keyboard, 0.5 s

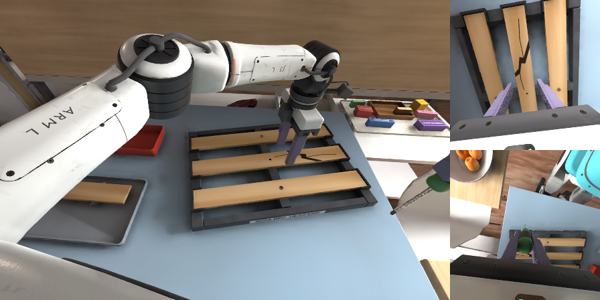R 316 210 153, 0 100 0, -100 0 -1, 29. L 177 427 378, 0 100 0, 14 0 -99, 66. Base. Head 16 48. Camera 498, 0 75 66, 100 0 0

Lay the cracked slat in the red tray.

R> x29 L> f28
